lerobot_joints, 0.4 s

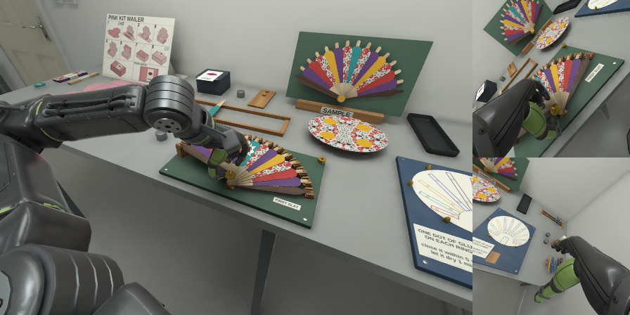R joints 143 63 -97 85 97 -98 22, 439 -386 1163, 0 0 -100, 100 0 0, 96, tips 15 -12 123, 21 106 124, 4 106 125, -13 107 122, -28 104 102. L joints 113 81 -93 139 78 -78 54, 367 263 918, -1 0 -100, -99 11 1, 22, tips 16 -21 107, 17 -72 108, 6 -44 74, -10 -40 66, -21 -39 60. Torso joints 272. Base. Head 35 40. Camera 90 49 1251, 63 44 -64, 58 -82 0
{"right_j1.pos": 143.1, "right_j2.pos": 62.7, "right_j3.pos": -97.2, "right_j4.pos": 84.9, "right_j5.pos": 96.8, "right_j6.pos": -97.8, "right_j7.pos": 22.3, "right_grip.pos": 100, "right_thumb_x.pos": 14.9, "right_thumb_y.pos": -12.0, "right_thumb_z.pos": 123.1, "right_index_x.pos": 21.1, "right_index_y.pos": 105.6, "right_index_z.pos": 124.2, "right_middle_x.pos": 3.9, "right_middle_y.pos": 106.3, "right_middle_z.pos": 125.3, "right_ring_x.pos": -12.5, "right_ring_y.pos": 106.7, "right_ring_z.pos": 121.6, "right_little_x.pos": -28.2, "right_little_y.pos": 104.3, "right_little_z.pos": 102.2, "left_j1.pos": 112.9, "left_j2.pos": 80.8, "left_j3.pos": -92.6, "left_j4.pos": 139.2, "left_j5.pos": 78.3, "left_j6.pos": -77.9, "left_j7.pos": 53.9, "left_grip.pos": 23, "left_thumb_x.pos": 16.4, "left_thumb_y.pos": -21.3, "left_thumb_z.pos": 106.9, "left_index_x.pos": 16.9, "left_index_y.pos": -72.4, "left_index_z.pos": 107.9, "left_middle_x.pos": 6.0, "left_middle_y.pos": -43.6, "left_middle_z.pos": 74.4, "left_ring_x.pos": -9.9, "left_ring_y.pos": -40.1, "left_ring_z.pos": 66.4, "left_little_x.pos": -20.9, "left_little_y.pos": -39.4, "left_little_z.pos": 59.5, "t1.pos": 271.9, "forward.pos": 0.0, "left.pos": 0.0, "turn_left.pos": 0.0, "pan.pos": 35.3, "tilt.pos": 39.7}

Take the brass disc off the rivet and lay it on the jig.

{"right_j1.pos": 143.1, "right_j2.pos": 62.7, "right_j3.pos": -97.2, "right_j4.pos": 84.9, "right_j5.pos": 96.8, "right_j6.pos": -97.8, "right_j7.pos": 22.3, "right_grip.pos": 100, "right_thumb_x.pos": 14.9, "right_thumb_y.pos": -12.0, "right_thumb_z.pos": 123.1, "right_index_x.pos": 21.1, "right_index_y.pos": 105.6, "right_index_z.pos": 124.3, "right_middle_x.pos": 3.9, "right_middle_y.pos": 106.3, "right_middle_z.pos": 125.3, "right_ring_x.pos": -12.6, "right_ring_y.pos": 106.7, "right_ring_z.pos": 121.6, "right_little_x.pos": -28.2, "right_little_y.pos": 104.3, "right_little_z.pos": 102.2, "left_j1.pos": 110.6, "left_j2.pos": 81.2, "left_j3.pos": -94.0, "left_j4.pos": 140.2, "left_j5.pos": 74.8, "left_j6.pos": -76.2, "left_j7.pos": 55.3, "left_grip.pos": 23, "left_thumb_x.pos": 17.3, "left_thumb_y.pos": -21.3, "left_thumb_z.pos": 106.5, "left_index_x.pos": 16.9, "left_index_y.pos": -72.5, "left_index_z.pos": 107.9, "left_middle_x.pos": 6.0, "left_middle_y.pos": -43.6, "left_middle_z.pos": 73.8, "left_ring_x.pos": -10.0, "left_ring_y.pos": -40.1, "left_ring_z.pos": 65.7, "left_little_x.pos": -20.6, "left_little_y.pos": -39.4, "left_little_z.pos": 59.5, "t1.pos": 271.9, "forward.pos": 0.0, "left.pos": 0.0, "turn_left.pos": 0.0, "pan.pos": 35.3, "tilt.pos": 39.7}
